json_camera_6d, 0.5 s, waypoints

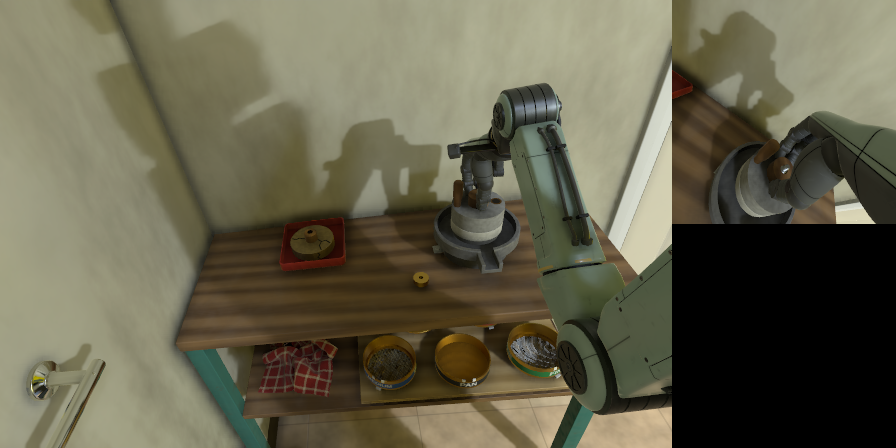R 287 -60 824, 15 77 62, 1 -63 78, 32, tips 19 29 149, 31 79 150, 8 81 150, -13 52 68. Base. Camera 647, -14 -77 -62
{"arm": {"position": [0.287, -0.060, 0.824], "rotation": [-0.989, 0.106, 0.102, 0.012, -0.631, 0.776], "gripper": 0.032, "thumb": [0.019, 0.029, 0.149], "index": [0.031, 0.079, 0.150], "middle": [0.008, 0.081, 0.150], "ring": [-0.013, 0.052, 0.068]}, "base": [0.000, 0.000, 0.000]}

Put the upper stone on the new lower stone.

{"arm": {"position": [0.284, -0.075, 0.811], "rotation": [-0.989, 0.106, 0.102, 0.012, -0.628, 0.778], "gripper": 0.044, "thumb": [0.019, 0.022, 0.148], "index": [0.031, 0.088, 0.150], "middle": [0.008, 0.090, 0.150], "ring": [-0.013, 0.051, 0.071]}, "base": [0.000, 0.000, 0.000]}
